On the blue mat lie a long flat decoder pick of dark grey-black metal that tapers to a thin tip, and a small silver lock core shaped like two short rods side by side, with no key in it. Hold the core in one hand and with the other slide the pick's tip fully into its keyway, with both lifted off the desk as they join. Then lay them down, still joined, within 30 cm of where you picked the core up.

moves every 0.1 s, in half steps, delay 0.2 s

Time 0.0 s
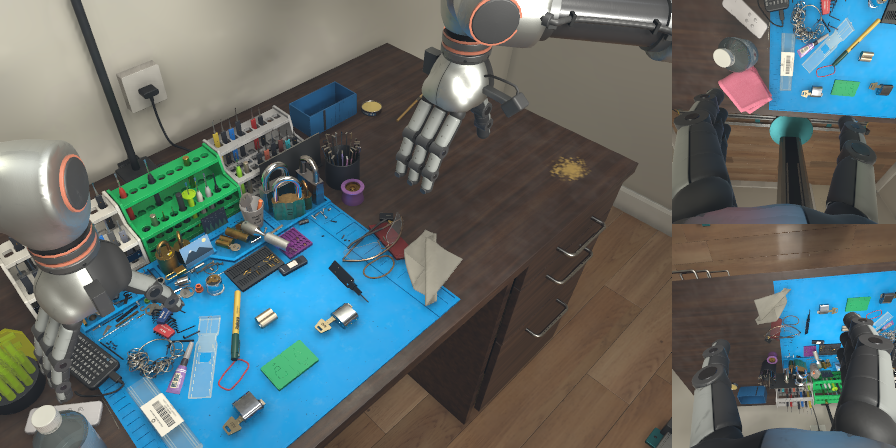C545 R537618404500600500425500433126t500425645i523574647m500574647r477574647e618573381 L433634341500600500575500567126t500576645i523426647m500426647r477426647e428588259

hold
B500496500
B500486500
B500472500
B500459500
B500450500
B500443500
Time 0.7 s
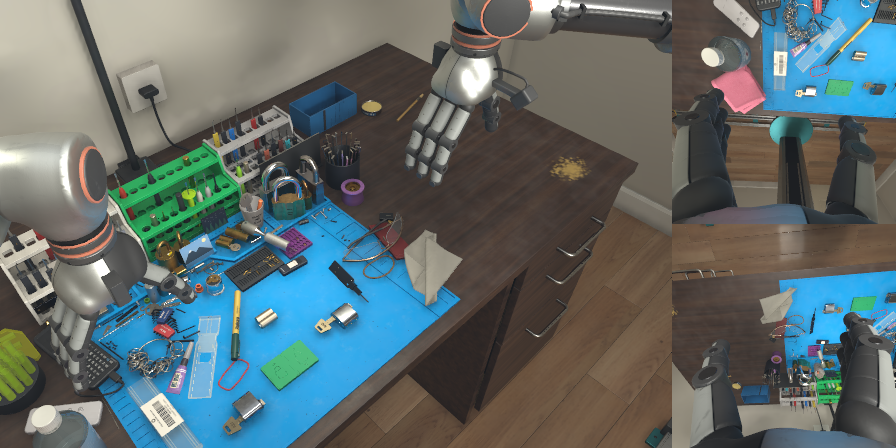C545 R542618409500600500425501433126t500425645i523574647m500574647r477574647e623573384 L438634345500600500575499567126t500576645i523426647m500426647r477426647e433588262

B500440501
B500440501
B500444500
B500451500
B500461500
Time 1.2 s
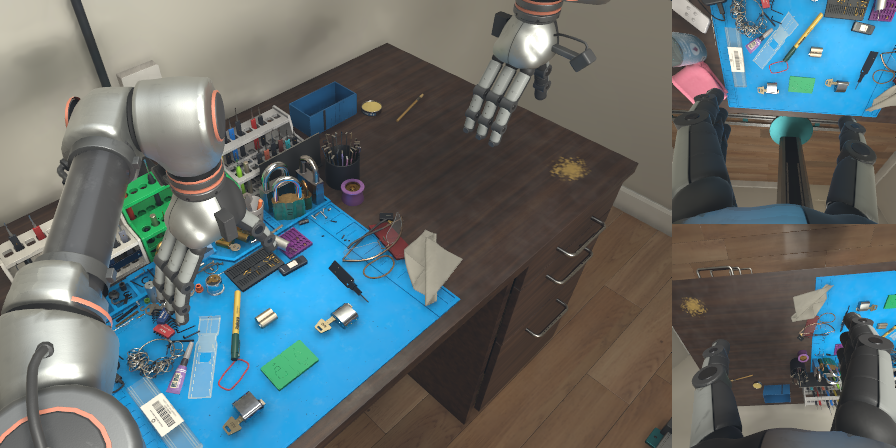C545 R567618431500600500425500433126t500425645i523574647m500574647r477574647e646573405 L463634367500600500575500567126t500576645i523426647m500426647r477426647e456588283

B500473500
B500487500
hold
hold
hold
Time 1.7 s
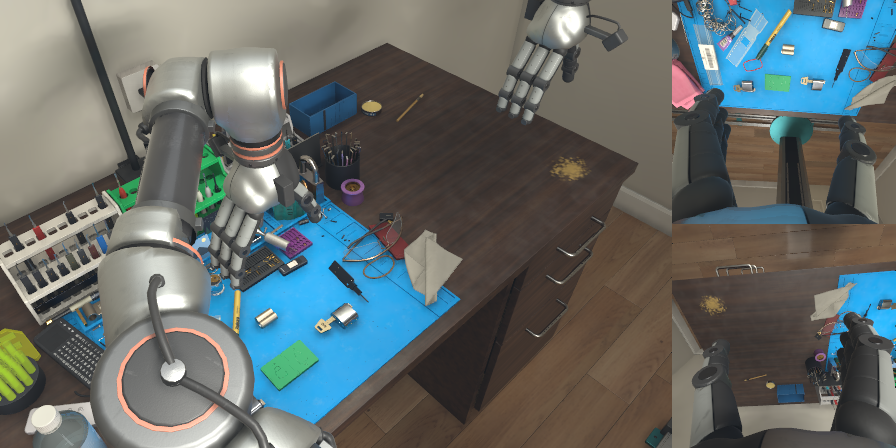C545 R579618442500600500425500433126t500425645i523574647m500574647r477574647e660573418 L475634378500600500575500567126t500576645i523426647m500426647r477426647e470588296

hold
hold
hold
hold
hold
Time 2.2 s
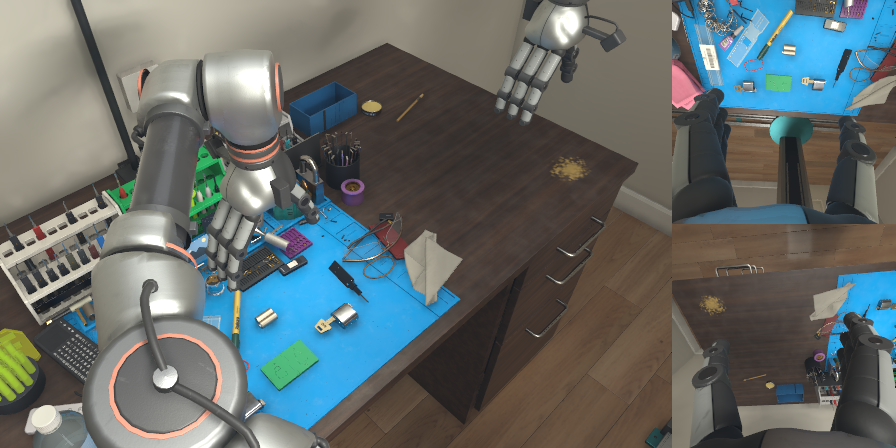C545 R578618441500600500425500433126t500425645i523574647m500574647r477574647e659573417 L474634377500600500575500567126t500576645i523426647m500426647r477426647e470588295

Li500498499r500498499
Li500490495r500490495
Li500486493r500486493
Li500480489r500480489
Li500485491r500485491
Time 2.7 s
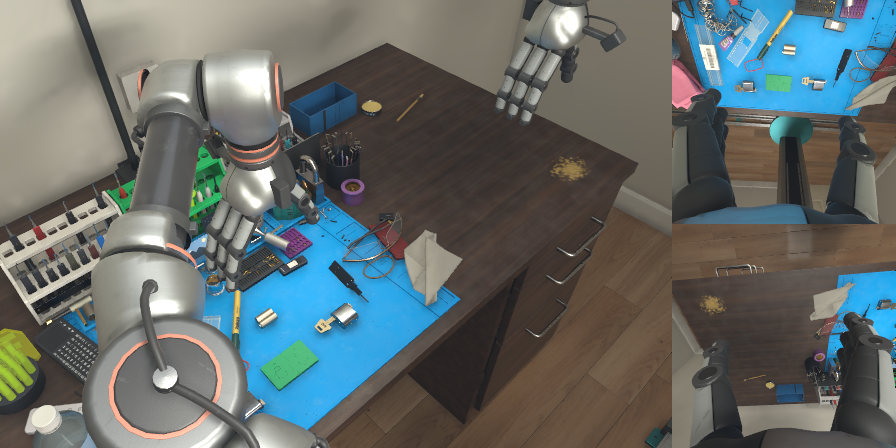C545 R578618441500600500425500433126t500425645i523574647m500574647r477574647e660573418 L474634377500600500575500567126t500576645i523421644m500426647r477421644e470588295

Li500487491r500487491
Li500491493r500491493
hold
Li500497497r500497497
Ri500503499r500503499
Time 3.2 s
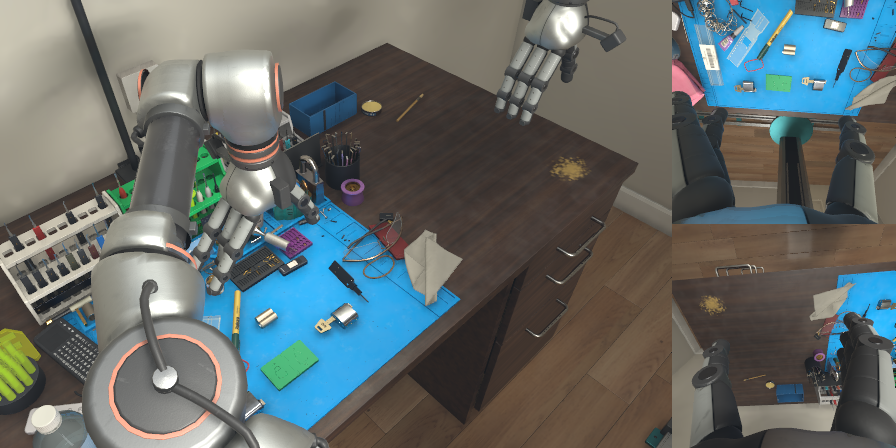C545 R578618441500600500425500433126t500425645i523574647m500574647r477574647e660573418 L474634377500600500575500567126t500576645i523399631m500426647r477399631e470588295

Ri500511495r500511495 Li500499499r500499499
Ri500517491r500517491 Li500497497r500497497
Ri500521487r500521487
Ri500517489r500517489
Ri500511492r500511492
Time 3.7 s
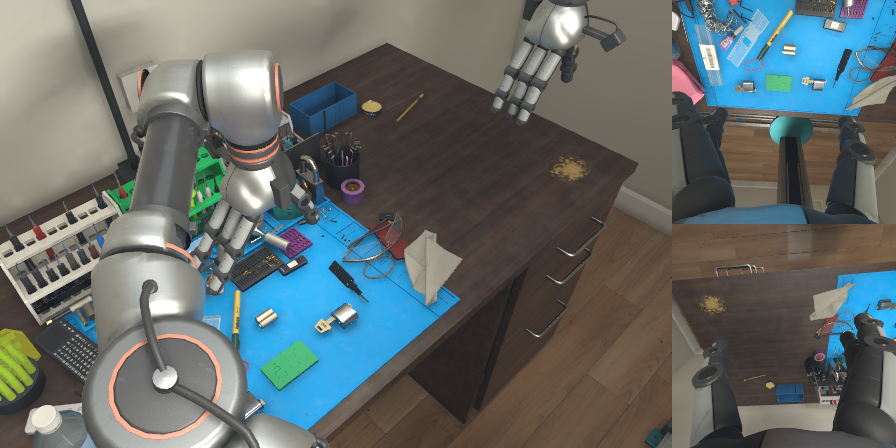C545 R578618441500600500425500433126t500425645i523586641m500574647r477586641e660573418 L474634377500600500575500567126t500576645i523400631m500426647r477400631e470588295

Ri500507494r500507494
hold
Rt500501500 Li500498498m500501500r500498498
R489508496t500506500m500494500 L497504501500508500500t500494500m500506500
R470520489t500512500m500489500 L494510504499520502500t500488500m500512500
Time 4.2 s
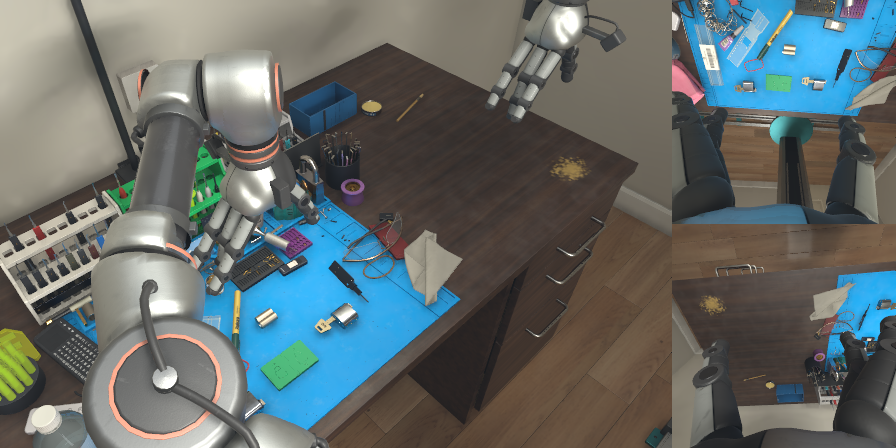C545 R578618441500600500425500433126t500424645i523601630m500574647r477601630e660573418 L474634377500600500575500567126t500576645i523399631m500426647r477399631e470588295

R447536482500502500500t500511500m500489500 L490520509501534503500t500489500m500511500
R428548475500504500500t500510499m500490499 L487528512501546503500t500490499m500511499
R419554472500504500500t500508499m500489499e432502506 L485530514501554504500t500493500m500511500
R417554471t500506500m500489500e427504504 L485528514501554504500t500494500m500511500
R419554472500502500500t500506500m500488500e427510502 L487528512501554504500t500494500m500512500
